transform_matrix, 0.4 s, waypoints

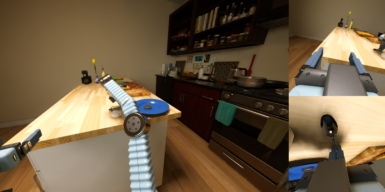R 439 -624 899, -2 -52 -85, 94 -31 17, 6. L 510 -152 948, 75 -65 -6, -65 -76 0, 86. Camera 11 -87 1189, 39 -86 -32, -91 -41 0
right matrix: 0.352 0.936 -0.018 0.439 0.795 -0.309 -0.522 -0.624 -0.494 0.170 -0.853 0.899; gripper: 0.006
left matrix: 0.048 -0.654 0.755 0.510 -0.043 -0.756 -0.653 -0.152 0.998 -0.001 -0.064 0.948; gripper: 0.086

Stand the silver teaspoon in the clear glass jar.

right matrix: 0.338 0.941 -0.010 0.436 0.790 -0.289 -0.540 -0.619 -0.511 0.175 -0.842 0.917; gripper: 0.000
left matrix: 0.047 -0.653 0.756 0.510 -0.042 -0.758 -0.651 -0.153 0.998 -0.001 -0.063 0.948
